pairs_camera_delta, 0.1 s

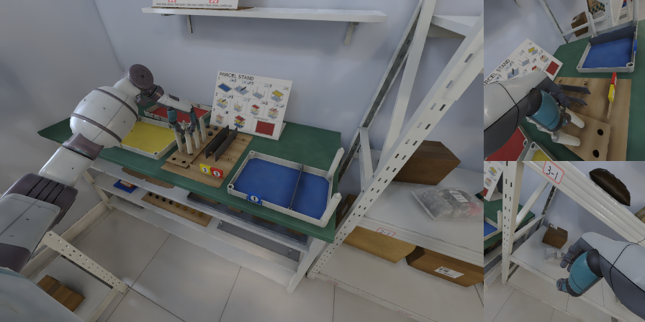R 649 73 256, 0 73 68, 39 -63 67, 28, tips 21 34 153, 30 82 155, 6 82 155. L -242 -132 806, 0 74 67, -92 26 -28, 10, tips 22 -44 152, 33 -76 154, 8 -75 154. Base. Head 23 42. Camera 593, 0 -74 -67

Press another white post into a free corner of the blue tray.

R: position x=+0 y=+0 z=+0 grip=+1 thumb thumb_x=+0 thumb_y=+0 thumb_z=+0 index index_x=+0 index_y=+0 index_z=+0 middle middle_x=+0 middle_y=-1 middle_z=-1 | L: position x=+21 y=-22 z=-22 rotation rx=+0.5 ry=-0.3 rz=+0.4 grip=-10 thumb thumb_x=+3 thumb_y=-31 thumb_z=-13 index index_x=-3 index_y=+17 index_z=-7 middle middle_x=-1 middle_y=+15 middle_z=-8 | base forward=+0 left=+0 turn_left=+0.0 | head pan=+0.1 tilt=+0.0
